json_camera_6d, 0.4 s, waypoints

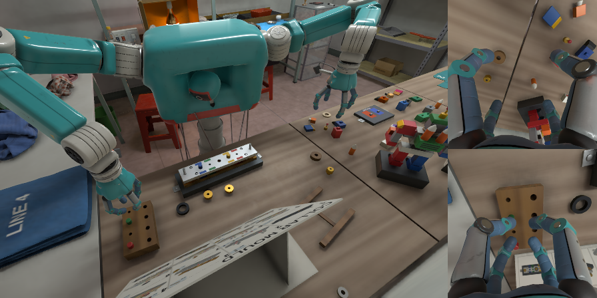R -253 145 548, 4 73 69, 88 31 -37, 28, tips 0 -21 123, 21 0 123, 0 21 123, -20 0 123. L 378 -150 716, 3 72 69, -1 -69 72, 94, tips 0 54 123, 54 0 123, 0 -54 123, -54 0 123. Base. Camera 576, -3 -73 -68
{"right": {"position": [-0.253, 0.145, 0.548], "rotation": [0.481, -0.616, 0.623, 0.876, 0.307, -0.373], "gripper": 0.028, "thumb": [0.000, -0.021, 0.123], "index": [0.021, 0.000, 0.123], "middle": [0.000, 0.021, 0.123], "ring": [-0.020, 0.000, 0.123]}, "left": {"position": [0.378, -0.150, 0.716], "rotation": [-1.000, 0.026, 0.013, -0.008, -0.689, 0.725], "gripper": 0.094, "thumb": [0.000, 0.054, 0.123], "index": [0.054, 0.000, 0.123], "middle": [0.000, -0.054, 0.123], "ring": [-0.054, 0.000, 0.123]}, "base": [0.000, 0.000, 0.000]}

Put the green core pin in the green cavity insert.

{"right": {"position": [-0.270, 0.180, 0.557], "rotation": [0.474, -0.619, 0.626, 0.880, 0.302, -0.367], "gripper": 0.028, "thumb": [0.000, -0.021, 0.123], "index": [0.021, 0.000, 0.123], "middle": [0.000, 0.021, 0.123], "ring": [-0.020, 0.000, 0.123]}, "left": {"position": [0.378, -0.149, 0.716], "rotation": [-1.000, 0.027, 0.014, -0.008, -0.689, 0.725], "gripper": 0.094, "thumb": [0.000, 0.054, 0.123], "index": [0.054, 0.000, 0.123], "middle": [0.000, -0.054, 0.123], "ring": [-0.053, 0.000, 0.123]}, "base": [0.000, 0.000, 0.000]}
